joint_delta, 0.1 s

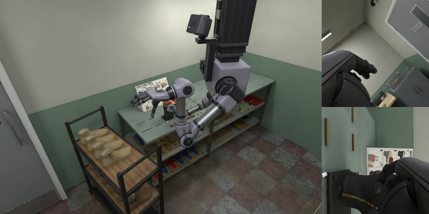R joints -22 13 81 -59 -57 53, 268 -509 134, -28 -68 -68, 88 -46 9, 16, tips 16 25 108, 23 68 109, 5 43 74, -11 40 66, -27 38 59. L joints 44 12 138 0 -105 0, 513 339 733, 63 21 -75, -77 -1 -64, 96, tips 15 12 123, 26 -105 124, 5 -106 125, -16 -106 122, -40 -102 103. Torso joints 718. Base. Camera 470 1112 1232, -5 -84 -54, -100 8 -3

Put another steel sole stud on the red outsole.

R552518386465625533501t500500500m500500500r500500500l500500499 L500501500501500501500
